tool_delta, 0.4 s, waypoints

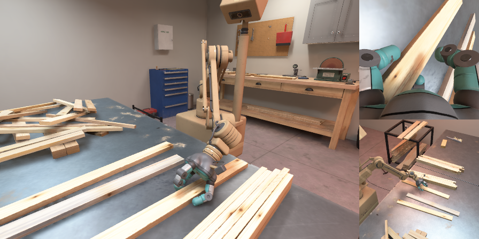R 17 370 455, -63 59 -50, -77 -41 49, 63, tips 0 -43 119, 33 19 119, -39 23 119. Camera 404, 0 32 95, 100 0 0

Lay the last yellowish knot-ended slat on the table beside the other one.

R501500500500500500496t500504500i498498499m506497499
